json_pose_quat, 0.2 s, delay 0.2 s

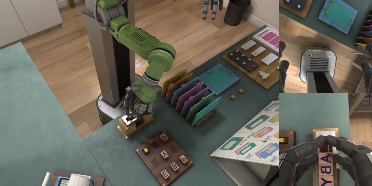R 306 -396 105, -14 -47 -87, -95 31 -1, 0, tips 18 -6 146, 18 7 146, -18 19 147, -18 -20 146. L 347 161 257, 28 -21 -94, 10 -97 24, 126, tips 18 74 147, 18 -74 147, -18 -74 147, -18 74 147. Base. Camera 559 -724 805, -33 49 -81, 82 57 1
{"right": {"position": [0.306, -0.396, 0.105], "rotation": [0.201, 0.568, -0.784, 0.152], "gripper": 0.000, "thumb": [0.018, -0.006, 0.146], "index": [0.018, 0.007, 0.146], "middle": [-0.018, 0.019, 0.147], "ring": [-0.018, -0.020, 0.146]}, "left": {"position": [0.347, 0.161, 0.257], "rotation": [0.114, 0.982, 0.065, 0.133], "gripper": 0.126, "thumb": [0.018, 0.074, 0.147], "index": [0.018, -0.074, 0.147], "middle": [-0.018, -0.074, 0.147], "ring": [-0.018, 0.074, 0.147]}, "base": [0.000, 0.000, 0.000]}

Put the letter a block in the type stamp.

{"right": {"rotation": [0.200, 0.568, -0.784, 0.152], "gripper": 0.027, "thumb": [0.018, -0.026, 0.147], "index": [0.018, 0.025, 0.147], "middle": [-0.018, 0.024, 0.147], "ring": [-0.018, -0.025, 0.146]}}
